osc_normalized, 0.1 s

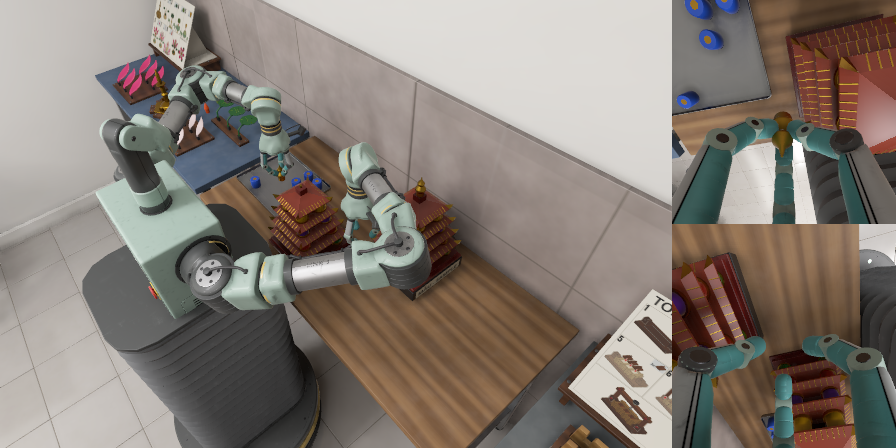R 428 -198 248, 0 -1 -100, -71 70 0, 41, tips 0 -29 146, 25 14 147, -25 14 147. L 419 173 237, 0 -1 -100, 31 -95 1, 11, tips 0 12 146, 13 -8 147, -12 -7 146. Base. Camera -65 -787 1118, 39 56 -73, 78 -63 -6

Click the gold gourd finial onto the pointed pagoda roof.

[0.000, 0.000, 0.000, 0.000, 0.000, 0.000, 0.42, 0.000, 0.000, 0.000, 0.000, 0.000, 0.000, 0.000, 0.000, 0.000, -0.002, -0.103, 0.101, 0.000, 0.000, 0.000, 1.00, 0.000, 0.000, 0.000, 0.000, 0.000, 0.000, 0.000, 0.000, 0.000, 0.000, 0.000, 0.000]
